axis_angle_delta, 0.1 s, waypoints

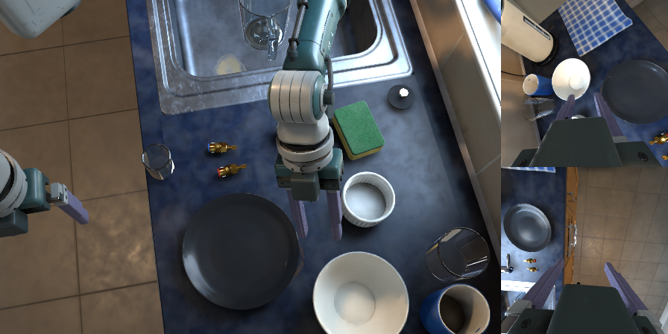R 394 -34 244, 0 0 -100, 0 -100 0, 80. L 452 324 170, 51 10 -85, -31 -91 -29, 38. Camera 602 200 903, -34 6 -94, 18 98 0

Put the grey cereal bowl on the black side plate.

right position: -0.1 0.0 0.0; rotation: 0.80 0.59 -0.09 0.1
left position: 4.1 -1.6 -0.8; rotation: 0.28 -0.84 -0.47 4.6
